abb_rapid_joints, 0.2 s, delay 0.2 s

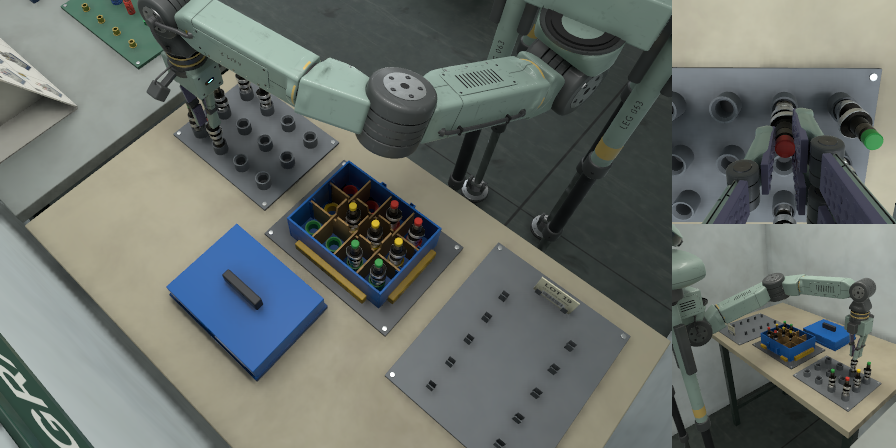R joints 18 108 91 70 73 95 -81, 583 -499 105, 0 0 -100, -13 -99 0, 11. Torso joints 584. Base. Camera 973 79 890, -38 -29 -88, -57 82 -2
MoveAbsJ [18.5,108.2,91.3,69.5,72.5,95.1,-81.0], vmax, fine, tool0;
g_MoveTo 11.4;
Set_torso [584.1];
Set_base [0.0,0.0,0.0];

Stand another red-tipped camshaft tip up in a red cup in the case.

MoveAbsJ [13.2,114.0,86.4,72.9,67.9,100.1,-81.3], vmax, fine, tool0;
g_MoveTo 0.0;
Set_base [-0.2,0.3,0.0];
